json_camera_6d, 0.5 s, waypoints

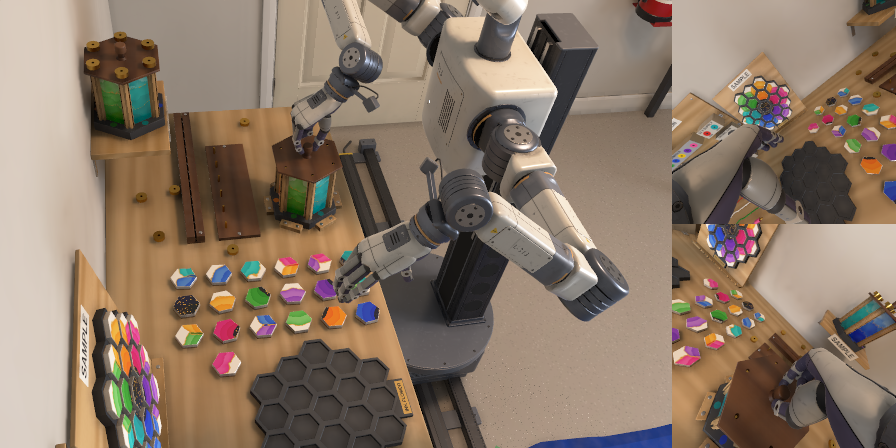R -62 -169 1515, -12 67 73, -91 22 -35, 7, tips 15 32 124, 15 63 125, 7 45 63, -10 43 56, -22 42 51. L 63 92 1129, -11 66 74, 97 -9 22, 96, tips 15 12 123, 21 -106 124, 4 -106 125, -13 -107 122, -28 -104 102. Base. Camera 1197, 11 -66 -74
{"right": {"position": [-0.062, -0.169, 1.515], "rotation": [0.396, 0.711, -0.581, -0.910, 0.219, -0.352], "gripper": 0.007, "thumb": [0.015, 0.032, 0.124], "index": [0.015, 0.063, 0.125], "middle": [0.007, 0.045, 0.063], "ring": [-0.010, 0.043, 0.056], "little": [-0.022, 0.042, 0.051]}, "left": {"position": [0.063, 0.092, 1.129], "rotation": [-0.212, -0.742, 0.635, 0.971, -0.089, 0.221], "gripper": 0.096, "thumb": [0.015, 0.012, 0.123], "index": [0.021, -0.106, 0.124], "middle": [0.004, -0.106, 0.125], "ring": [-0.013, -0.107, 0.122], "little": [-0.028, -0.104, 0.102]}, "base": [0.000, 0.000, 0.000]}

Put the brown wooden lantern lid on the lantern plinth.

{"right": {"position": [-0.063, -0.163, 1.522], "rotation": [0.396, 0.711, -0.581, -0.910, 0.220, -0.351], "gripper": 0.005, "thumb": [0.015, 0.031, 0.124], "index": [0.015, 0.064, 0.125], "middle": [0.007, 0.045, 0.063], "ring": [-0.010, 0.042, 0.056], "little": [-0.022, 0.042, 0.051]}, "left": {"position": [0.063, 0.092, 1.129], "rotation": [-0.212, -0.742, 0.635, 0.971, -0.089, 0.221], "gripper": 0.096, "thumb": [0.015, 0.012, 0.123], "index": [0.021, -0.106, 0.124], "middle": [0.004, -0.106, 0.125], "ring": [-0.013, -0.107, 0.122], "little": [-0.028, -0.104, 0.102]}, "base": [0.000, 0.000, 0.000]}
